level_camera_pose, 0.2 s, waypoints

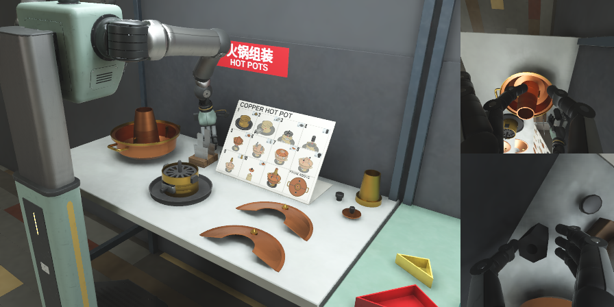R -81 693 1738, 12 98 18, 2 18 -98, 60, tips 0 -39 145, 23 38 147, 0 38 147, -23 38 147. L -498 421 1852, 1 100 0, 63 -1 77, 32, tips 0 26 145, 23 -102 129, 0 -24 147, -23 -102 129. Base. Camera 748, 0 40 92, 100 -1 0
R480673685512598518502518402060t500500500i500500500m500500500r500500500 L375605713501600500563499577032t500500500i500500500m500500500r500500500 B500500500

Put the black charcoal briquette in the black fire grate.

R480673685512598518502518402059t500501500i500498500m500498500r500498500
